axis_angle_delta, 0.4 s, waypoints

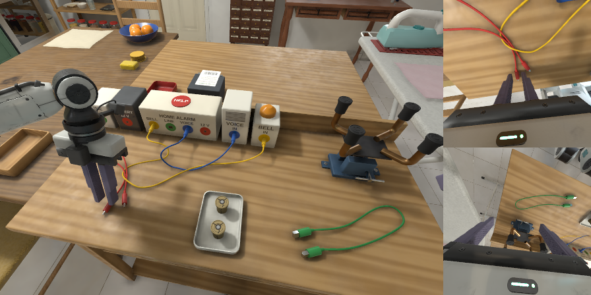R 407 -368 210, 34 7 -94, -21 98 0, 128. L 354 332 35, -29 1 -96, -4 -100 0, 25. Base. Head 10 47. Camera 148 14 487, 67 12 -73, 18 -98 0

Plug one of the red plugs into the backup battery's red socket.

right position: 0.0 0.0 0.0
left position: -0.5 0.0 -1.7; rotation: -0.05 -0.11 -0.99 0.6
